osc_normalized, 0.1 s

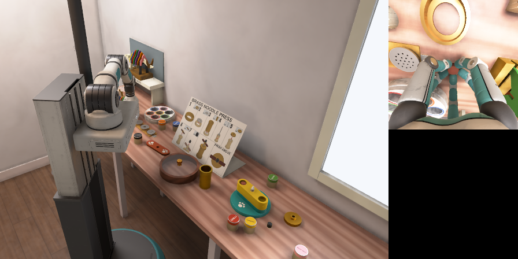R 10 699 21, 0 0 -100, 7 100 0, 22, tips 0 -18 146, 17 -5 146, 11 15 146, -11 16 147, -18 -6 146. Base. Camera 427 -1064 1004, 0 85 -52, 100 2 4

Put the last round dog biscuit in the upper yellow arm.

[-0.001, 0.004, 0.082, 0.000, 0.000, 0.000, 0.77, 0.000, 0.000, 0.000, 0.000, 0.000, 0.000, 0.000, 0.000, 0.000, 0.000, 0.000, 0.000, 0.000, 0.000, 0.000, 0.000, 0.000, 0.000]
